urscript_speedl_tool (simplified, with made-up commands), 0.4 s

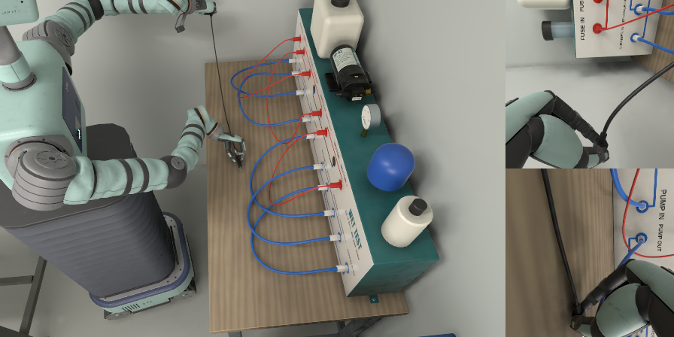R -50 997 730, 21 79 -58, 96 -5 28, 1, tips 13 29 104, 13 49 105, 5 37 61. L -156 737 1219, 8 68 72, -98 19 -6, 1, tips 13 -30 105, 13 -49 106, 6 -38 53. Base. Camera 1011, 0 82 57, 100 0 0

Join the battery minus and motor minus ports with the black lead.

right: speedl(in_tool([-0.033, -0.014, -0.064, 0.00, 0.00, 0.00]), a=5)
right: rq_move(255)
right: set_thumb([0.000, 0.000, 0.000])
right: set_index([0.000, -0.003, -0.002])
right: set_middle([0.000, 0.000, -0.008])
left: speedl(in_tool([0.000, 0.000, 0.000, 0.00, 0.00, 0.00]), a=5)
left: rq_move(255)
left: set_thumb([0.000, 0.000, 0.000])
left: set_index([0.000, 0.000, 0.000])
left: set_middle([0.000, 0.000, 0.000])
set_base([0.000, 0.000, 0.000])
